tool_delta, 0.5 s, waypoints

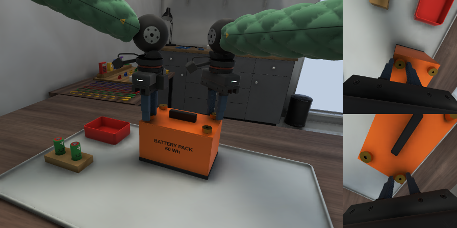R 138 232 589, 0 100 0, -44 0 90, 33. L -49 233 565, 0 100 1, 34 -1 94, 33. Camera 389, 2 38 92, 100 -5 0

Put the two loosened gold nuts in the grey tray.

R499501500499500614500 L501500501500499615500
